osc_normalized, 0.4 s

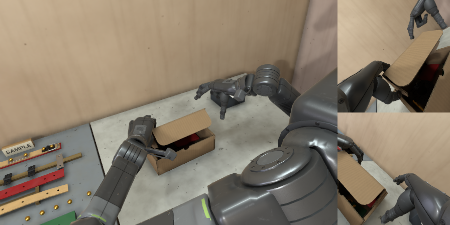R 445 -99 161, 37 16 -92, 92 10 38, 96, tips 15 -11 123, 23 104 125, 6 104 125, -10 40 66, -21 39 60. L 516 118 119, 46 -37 -81, -54 61 -59, 42, tips 15 -18 124, 24 -76 125, 6 -75 125, -10 -41 66, -21 -39 60. Base. Camera -44 433 658, 66 -48 -58, -63 -77 -10

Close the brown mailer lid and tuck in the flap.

[-0.039, 0.167, 0.038, -0.069, 0.370, -0.164, -1.00, 0.000, 0.000, 0.000, 0.000, 0.000, 0.000, 0.000, 0.000, 0.000, 0.000, 0.000, 0.000, 0.000, 0.000, 0.000, 0.001, 0.003, -0.001, 0.000, 0.000, 0.000, 0.19, 0.000, 0.000, 0.000, -0.003, 0.006, -0.004, 0.000, 0.000, 0.000, 0.000, 0.000, 0.000, 0.000, 0.000, 0.000, 0.000, 0.000, 0.000]
